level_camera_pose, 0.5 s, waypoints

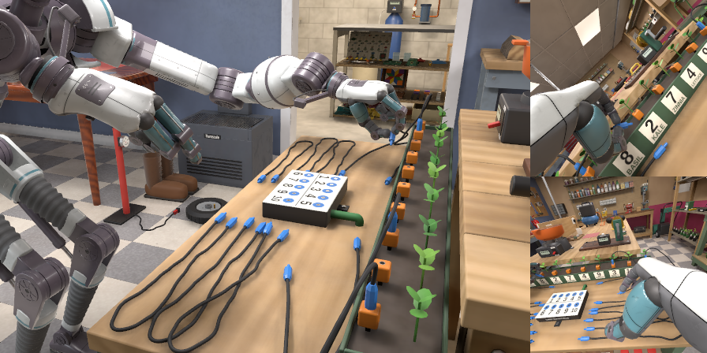R -145 215 664, 39 77 51, 81 -1 -59, 50, tips 22 10 154, 21 106 154, 9 55 93. L 295 297 1013, 58 79 -22, -54 57 61, 0, tips 25 -42 134, 27 -68 136, 9 -56 79. Base. Camera 409, 0 37 93, 100 0 0
R464554416539577551581499441050t500500500i500500500m500500500 L574574503558579478446557561000t500500500i500500500m500500500 B500500500

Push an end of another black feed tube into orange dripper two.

L574570499567571480472549582000t501490495i502510494
